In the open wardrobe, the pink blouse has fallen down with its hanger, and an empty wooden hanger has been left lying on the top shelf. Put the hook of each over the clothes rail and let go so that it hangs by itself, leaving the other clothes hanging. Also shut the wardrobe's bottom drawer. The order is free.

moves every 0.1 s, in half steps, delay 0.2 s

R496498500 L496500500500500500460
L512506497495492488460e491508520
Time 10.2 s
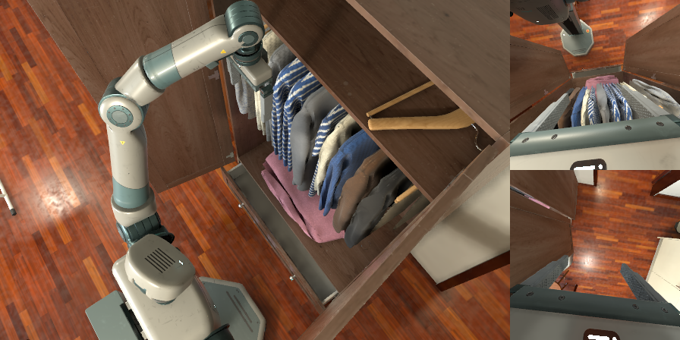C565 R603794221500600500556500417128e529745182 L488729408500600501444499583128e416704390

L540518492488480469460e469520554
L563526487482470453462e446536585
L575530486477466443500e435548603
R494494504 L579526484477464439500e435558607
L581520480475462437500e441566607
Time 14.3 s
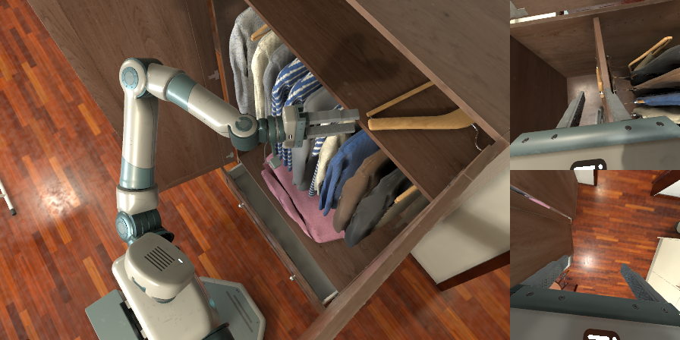C565 R603794222500600500556500417128e529745182 L553726386600500509500600500050e418733429

L587504512e575508484
L587500514e575510480
L579502514e569510481
L552508507
L524516503
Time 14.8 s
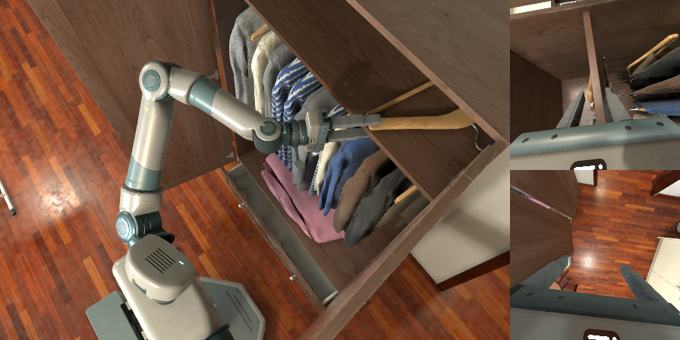C565 R603794221500600500556500417128e529745182 L570729387600501509499600500050e432735426

L496516494
L477512487
L459508478
L444508467
L434506459e474488499
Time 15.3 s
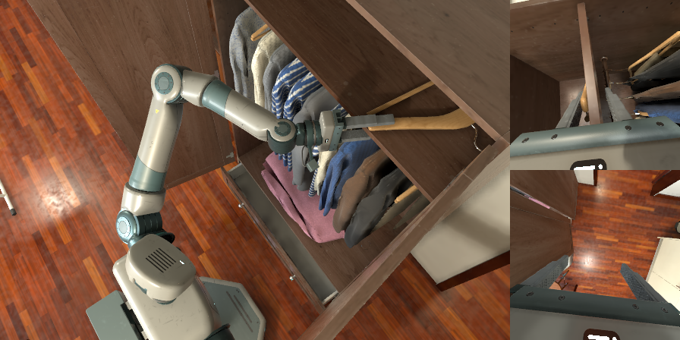C565 R603794221500600500556500417128e529745182 L574731387600500509500600500051e434736427

L432506457e472484497
L440500461e474482493
L452492470
L471476483
L486462495
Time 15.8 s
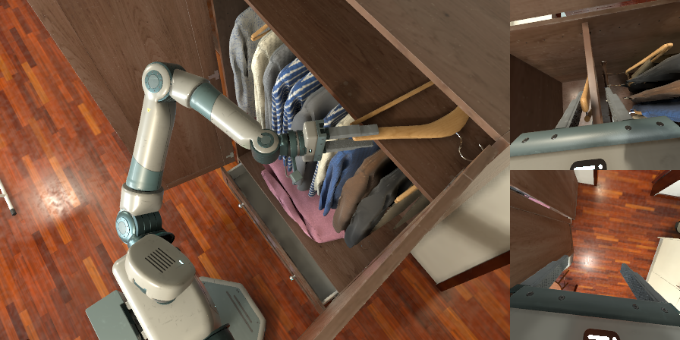C565 R603794221500600500556500417128e529745182 L563731379600500509500600500051e428733426

L494464500
hold
hold
hold
L496498502
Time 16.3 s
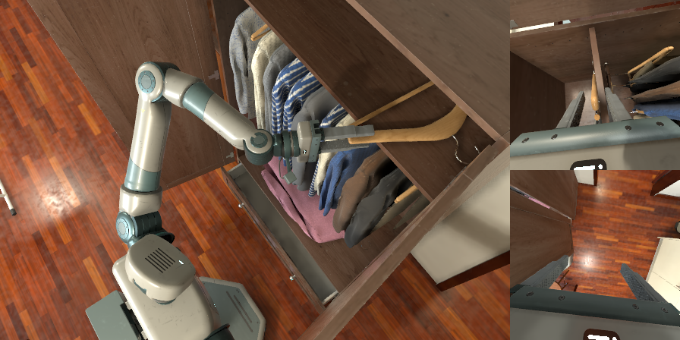C565 R603794221500600500556500417128e529745182 L561726378600500509500600500050e426730424

hold
L496498502500500500460
L496498500500500500460
L494498500500500500460
L494498500500500500486
hold
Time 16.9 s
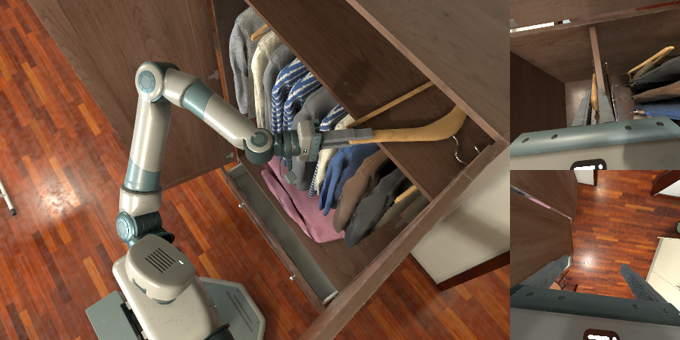C565 R603794221500600500556500417128e529745182 L561726378600500509500600500014e426730424

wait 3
L470494505496508496500
L423486514490522490500e429544560
L375480522485536485500e382578590
L345480530483544481500e357602599
L333488532481546479500e354620591
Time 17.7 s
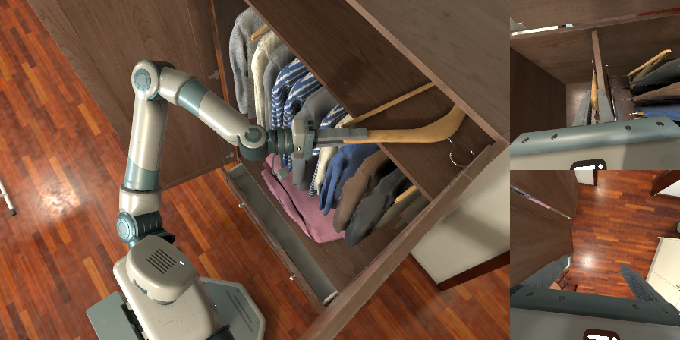C565 R604794221499600500556501417128e529745182 L553725379600498499502600496014e417736432

L333500528479544479500e358630579
L337514524479544479500e361638563
L341526520479542481500
L343536520477540481500
L343544522477538481500
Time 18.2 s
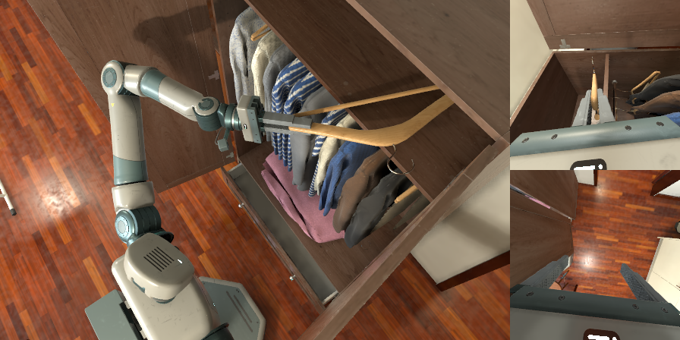C565 R603794221500600500556500417128e529745182 L520726385593482469512597479014e386761447

L343552524475536483500
L347556527475536483500
L357560527473532485500
L371562528473528485500
L381564530473526485500
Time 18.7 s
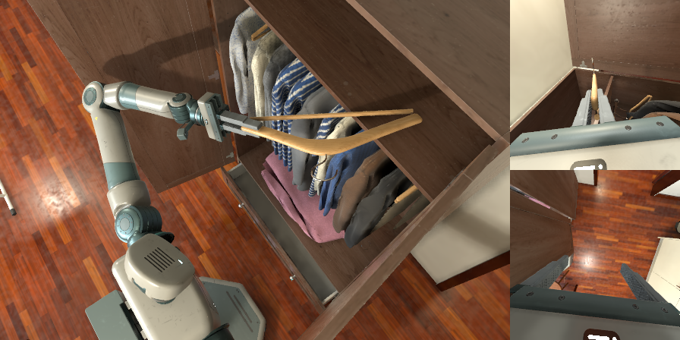C565 R603794222500600500556500417128e530745182 L489737389579465450515590459014e360791447

L388572534469524485500
L388584542463522484500
L390596547457518484500
Re502500502 L392604549455516486500e417524438
L398612549451514488500e433520445
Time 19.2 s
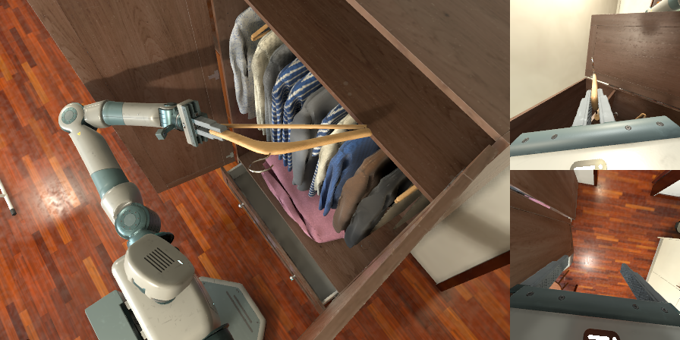C565 R603794221500600500556500417128e530745182 L466753396565445448515577437014e337802435

L404616547449512488500
L408622543447510491500
L410624540446508493500
L414628536444506493500
L417628532440504495500
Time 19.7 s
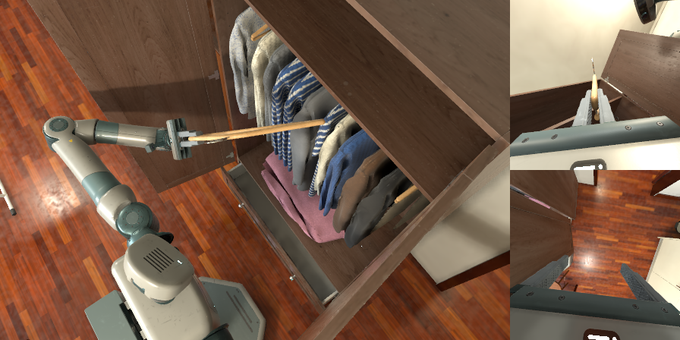C565 R603794222500600500556500417128e530745183 L446778406556425467514548414014e326804426

L439624531436500497500
L471614531436496499500
L534586534448490503500
L588558534466486506500e638550587
L591530524482488505500e609544563
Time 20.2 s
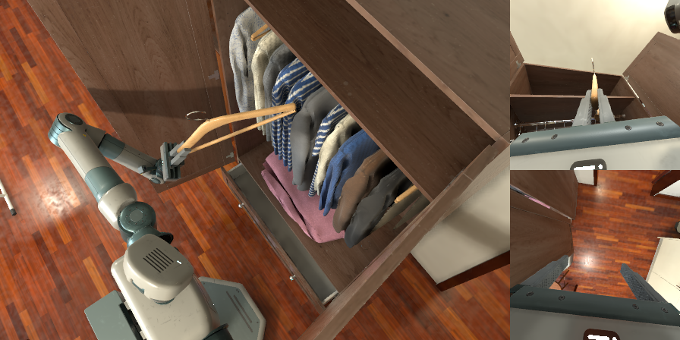C565 R603794221500600500556500417128e530745183 L436801413554416503516507402014e337806435

L559512511
hold
hold
R492496496
hold
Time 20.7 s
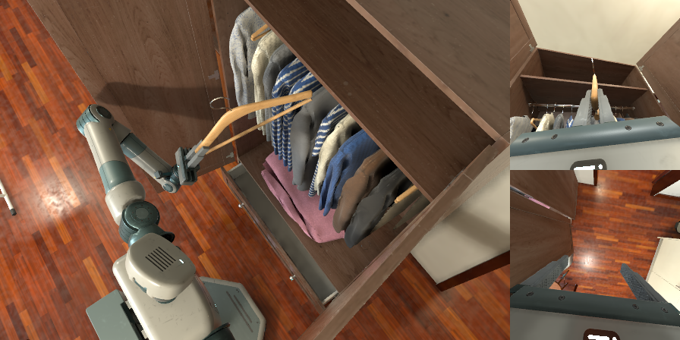C565 R603794222500600500556500417128e530745182 L448805416556418513521500402014e350812443

hold
hold
hold
R496498498 L496498500
hold
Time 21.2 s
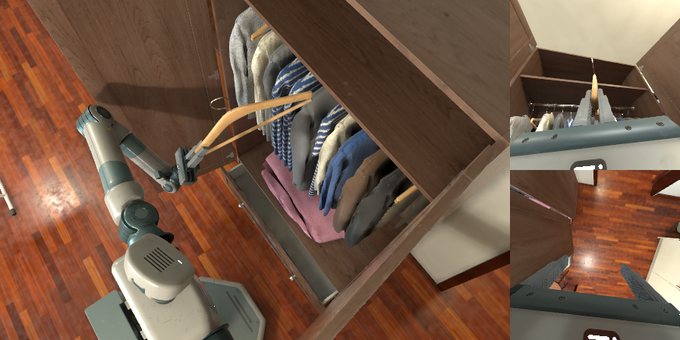C565 R603794222500600500556500417128e530745182 L449805416556418513521500402014e350812443

L496498500502500498500
hold
hold
L546496508498494500500
L595494517498488502500
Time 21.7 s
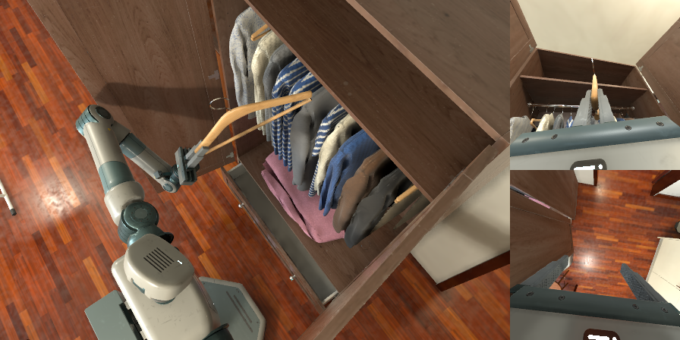C565 R603794221500600500556500417128e530745182 L448805416556418512521500402014e350812443

L635492523498484504500
L651490525498482506500e640536545
L653486523496480506500
L651480521496480506500
L649476521496482508500e641516523
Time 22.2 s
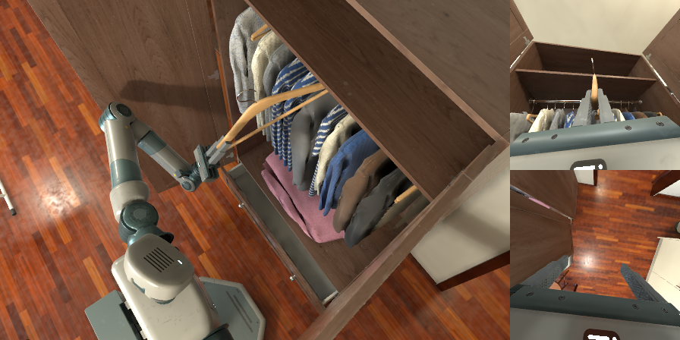C565 R603794222500600500556500417128e530745182 L473804421557420520532499405014e372819451

L647474523496482510500e635508515
L647472527497482512500e631498510
L648472531495480512500e628492506
L648468537495480514500e622484500
L646466541493482516500e612478497
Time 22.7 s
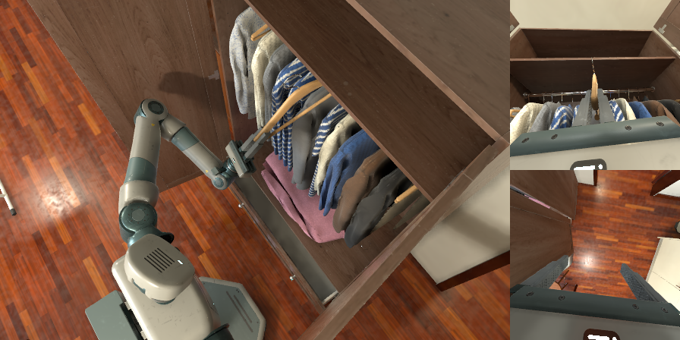C565 R603794221500600500556500417128e529745182 L504799426559424529544499410014e400821454

L642460547489484519500e602470493
L634454548489486519500e594464491
L622450548489488519500e584458490
L606450547491492516500e568454491
L584458544492494510500e552468491
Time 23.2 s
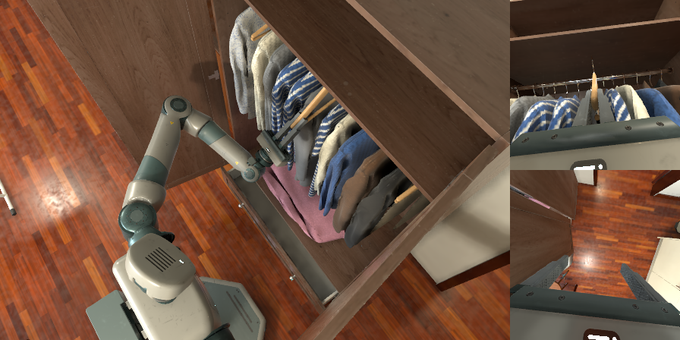C565 R603794221500600500556500417128e529746182 L534792435564435541554500416014e421815453

L566472541e536478494
L550482536496500504500
L538486530496500506500
L523492521492500508500
L511496511493500512500
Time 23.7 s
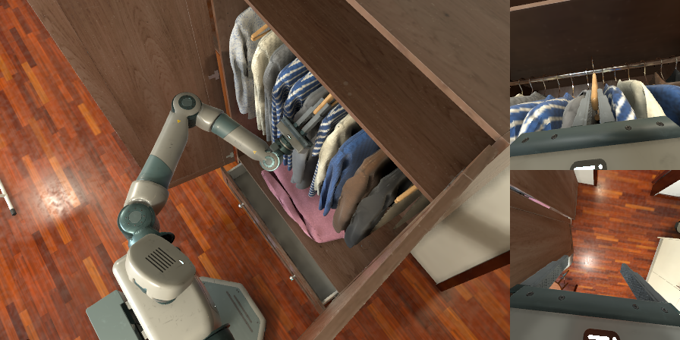C565 R603794221500600500556500417128e529746182 L549786443567441545556500417014e429810452

L496502500491500514500
L484504493491500516500
L477506487491500512500
L477506489492500510500
L484504493
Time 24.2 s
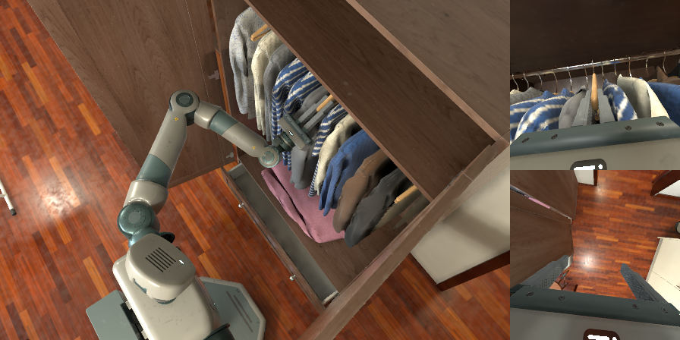C565 R603794221500600500556500417128e529746182 L549787444573453549556500417014e426806453

hold
hold
hold
hold
hold
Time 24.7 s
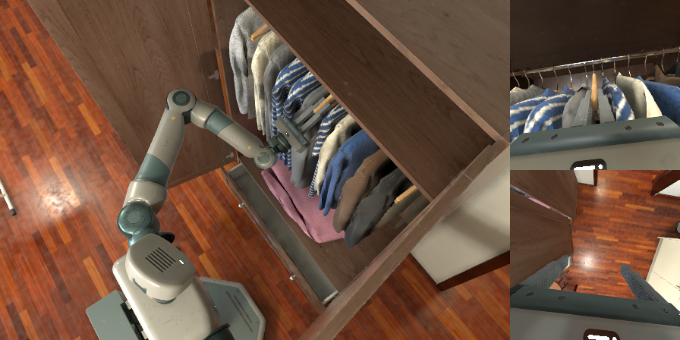C565 R603794221500600500556500417128e529746182 L548788443574455550556500417014e425806453

L494498498500500502522
hold
hold
hold
L484506497
L465516484
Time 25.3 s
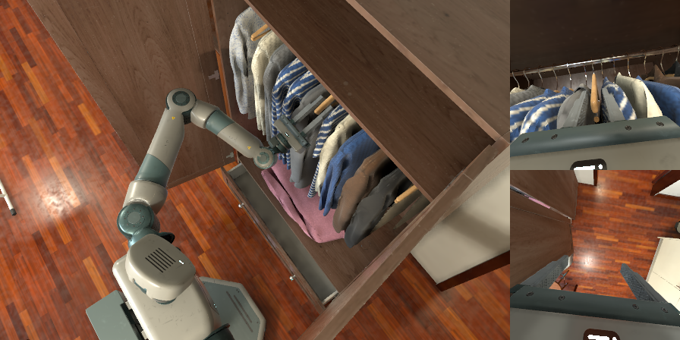C565 R603794221500600500556500417128e529746182 L547788442575456550556500417036e425805453

L444528467500500498500e484514503
L426530454502500496500e478522503
L407532442506500490500e472536503
L388532429509500486500e470548501
L378540420513500483500e470558499
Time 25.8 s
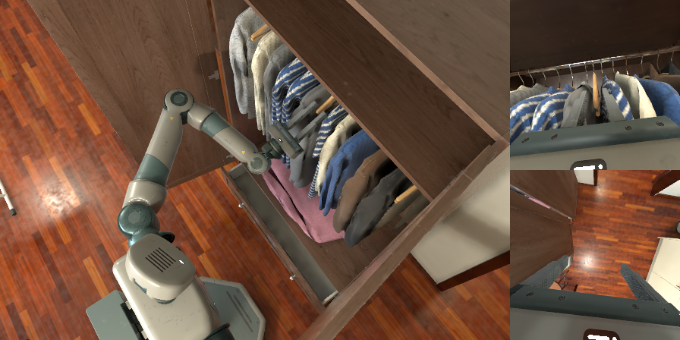C565 R603794221500600500556500417128e529746182 L539792437574455550556500417036e421809454

L374552416515500485500e470564497
L382570416517500489500e474574493
L390590415520500495500e475580489
L404610419522500503500e471582489
L418630424525502513500e471578483
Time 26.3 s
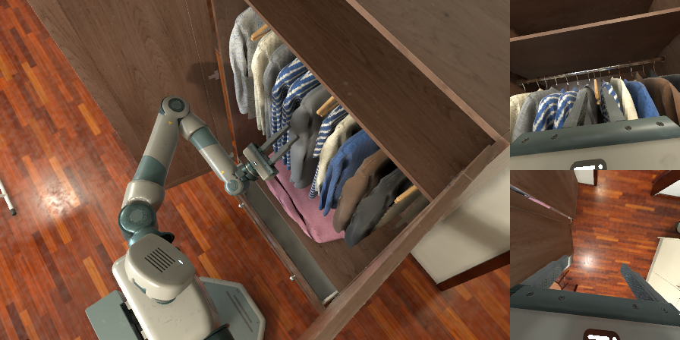C565 R603794221500600500556500417128e529746182 L516803420570445545556504417036e414822453

L434644429527502519500e457588480
L449654432529502525500e453590476
L459662436530500531500e459584474
L467666440530500535500e471570475
L473668443530502537500e483558477
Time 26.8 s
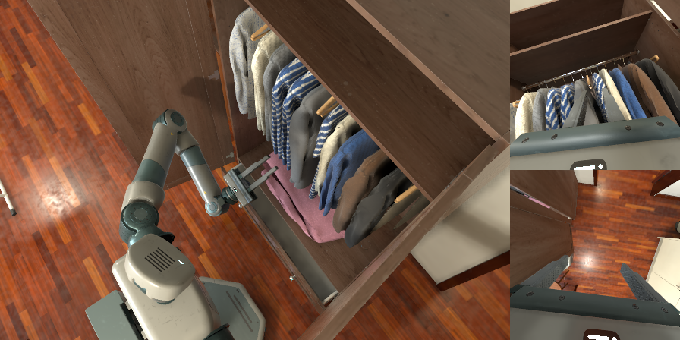C565 R603794221500600500556500417128e529746182 L501831405577446534553524419036e406840449

L477670445532502538500e477558475
L482642457526502533500e469554475
L487590473
hold
L496510496502500504500
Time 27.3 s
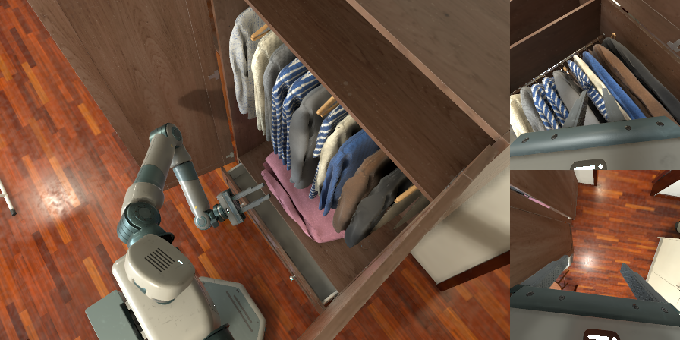C565 R603794221500600500556500417128e530745182 L497863394589461524543552427036e401852444

L498500500
hold
hold
R496502500 L496504500
R496512500e502512504 L496512500e500514500
